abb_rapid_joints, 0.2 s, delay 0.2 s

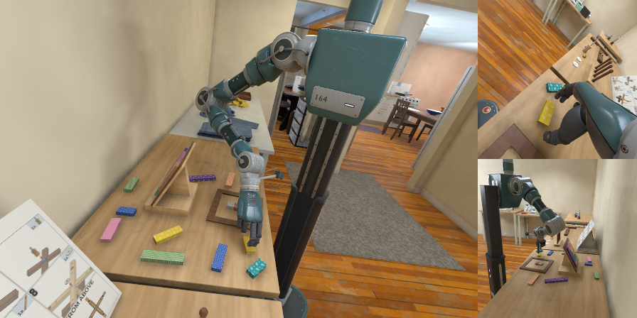R joints 7 54 -72 121 0 -41 39, 260 -69 57, -1 -2 -100, 71 71 -2, 71, tips 15 4 124, 24 90 126, 7 90 125, -10 41 65, -22 39 59. Torso joints 905. Base. Camera 762 150 577, -76 -47 -44, -58 80 16
MoveAbsJ [7.2,53.7,-71.8,121.3,-0.1,-41.5,39.4], vmax, fine, tool0;
g_MoveTo 71.3;
Set_thumb [15.0,3.6,124.5];
Set_index [24.0,90.0,125.6];
Set_middle [6.7,89.7,125.4];
Set_ring [-9.9,40.7,64.9];
Set_little [-21.6,39.3,59.4];
Set_torso [904.9];
Set_base [0.0,0.0,0.0];

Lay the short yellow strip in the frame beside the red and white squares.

MoveAbsJ [8.9,50.8,-73.0,116.8,1.3,-39.3,36.8], vmax, fine, tool0;
g_MoveTo 71.2;
Set_thumb [15.4,4.5,124.4];
Set_index [23.9,89.9,125.6];
Set_middle [6.7,89.9,125.4];
Set_ring [-9.9,39.7,65.6];
Set_little [-21.4,39.4,59.5];
Set_base [0.1,0.1,0.0];
